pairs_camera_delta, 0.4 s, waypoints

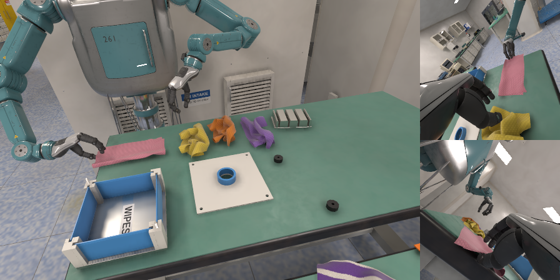R -394 42 829, 81 43 41, 58 -71 -41, 25, tips 15 21 125, 21 61 126, 4 60 126. L -104 -119 828, 3 86 52, 63 -42 65, 32, tips 15 -23 124, 21 -70 125, 4 -70 125. Base. Camera 503, -8 -81 -57

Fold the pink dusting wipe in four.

R: position x=-2 y=+3 z=+2 grip=-9 thumb thumb_x=+0 thumb_y=+0 thumb_z=+0 index index_x=+0 index_y=-10 index_z=+0 middle middle_x=+0 middle_y=-10 middle_z=+0 | L: grip=-1 thumb thumb_x=+0 thumb_y=+0 thumb_z=+0 index index_x=+0 index_y=+0 index_z=+0 middle middle_x=+0 middle_y=+0 middle_z=+0
